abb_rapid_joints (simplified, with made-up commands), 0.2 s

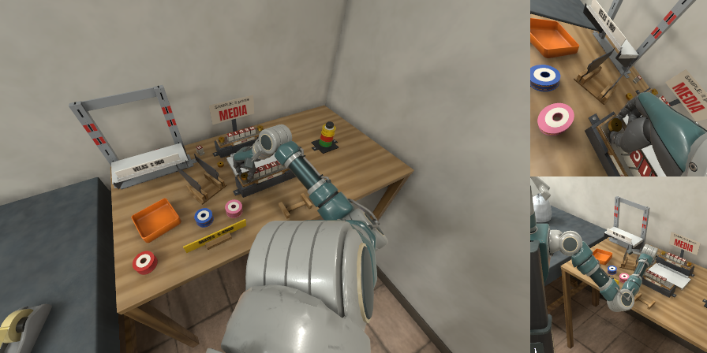R joints -26 37 54 103 57 -73 -17, 313 -572 877, 1 1 -100, 97 -26 1, 9, tips 13 32 124, 15 68 125, 7 44 65, -10 42 58, -22 41 52. Torso joints 724. Base. Head -72 47. Camera 75 -82 1445, 22 -65 -73, -95 -32 0
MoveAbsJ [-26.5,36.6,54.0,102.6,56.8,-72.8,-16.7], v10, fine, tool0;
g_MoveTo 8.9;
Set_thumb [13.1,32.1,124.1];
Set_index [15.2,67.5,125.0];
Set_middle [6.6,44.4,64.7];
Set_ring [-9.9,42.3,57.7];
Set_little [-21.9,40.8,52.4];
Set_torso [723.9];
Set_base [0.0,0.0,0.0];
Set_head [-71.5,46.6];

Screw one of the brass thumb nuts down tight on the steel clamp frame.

MoveAbsJ [-24.1,33.6,51.7,107.8,41.7,-74.3,2.5], v150, fine, tool0;
g_MoveTo 0.0;
Set_thumb [17.1,45.1,120.1];
Set_index [16.2,57.5,123.0];
Set_middle [6.6,45.2,63.4];
Set_ring [-9.9,43.3,55.7];
Set_little [-21.9,41.8,51.3];
